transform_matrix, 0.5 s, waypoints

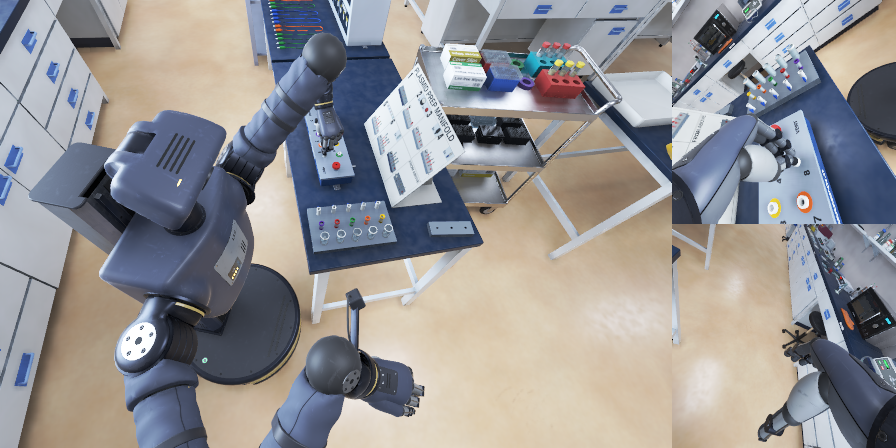R 483 -202 1035, 0 0 -100, 100 0 0, 96, tips 15 -12 123, 21 106 124, 4 106 125, -13 107 122, -28 104 102. L 248 493 887, 1 0 -100, -56 83 0, 0, tips 17 -48 123, 24 -56 126, 6 -48 124, -10 -40 60, -21 -40 54. Base. Camera 349 -263 1663, -1 51 -86, 98 17 9
right matrix: 0.001 1.000 0.001 0.483 1.000 -0.001 0.001 -0.202 0.001 0.001 -1.000 1.035; gripper: 0.096; thumb: 0.015 -0.012 0.123; index: 0.021 0.106 0.124; middle: 0.004 0.106 0.125; ring: -0.013 0.107 0.122; little: -0.028 0.104 0.102
left matrix: -0.829 -0.559 0.006 0.248 -0.559 0.829 0.005 0.493 -0.008 0.001 -1.000 0.887; gripper: 0.000; thumb: 0.017 -0.048 0.123; index: 0.024 -0.056 0.126; middle: 0.006 -0.048 0.124; ring: -0.010 -0.040 0.060; little: -0.021 -0.040 0.054
base: 0.000 0.000 0.000

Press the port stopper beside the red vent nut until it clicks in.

right matrix: 0.001 1.000 0.000 0.484 1.000 -0.001 -0.001 -0.200 -0.001 0.000 -1.000 1.034
left matrix: -0.829 -0.559 0.003 0.244 -0.559 0.829 0.002 0.496 -0.004 0.001 -1.000 0.863; thumb: 0.019 -0.076 0.107; index: 0.020 -0.038 0.118; middle: 0.004 -0.035 0.116; ring: -0.010 -0.042 0.057; little: -0.022 -0.042 0.051
base: 0.000 0.000 -0.001
